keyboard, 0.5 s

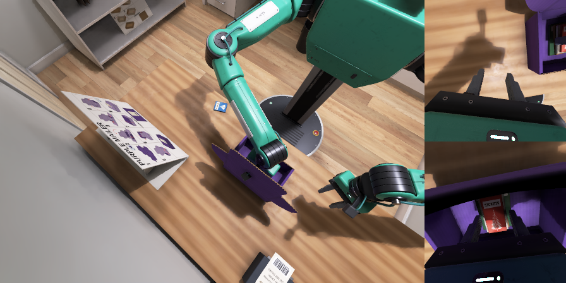R 173 761 169, -1 100 0, -76 -1 66, 56. L 380 661 47, -17 98 -10, -49 0 87, 45. Base. Camera 1628, -1 94 35, 100 1 0

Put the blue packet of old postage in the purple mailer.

R> a3 r53 w9 e2 z29
